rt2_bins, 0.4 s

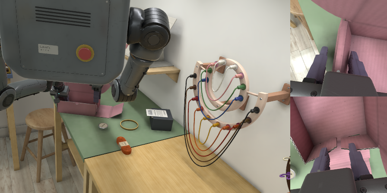R 544 -51 80, 1 2 -100, 99 -15 1, 38. L 579 148 35, 53 -6 -85, -11 -99 0, 41. Base. Camera -748 -139 722, 90 -13 -42, -8 -99 13

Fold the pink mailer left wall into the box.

0 128 128 128 128 128 128 149 127 131 128 128 127 129 255 128 128 128
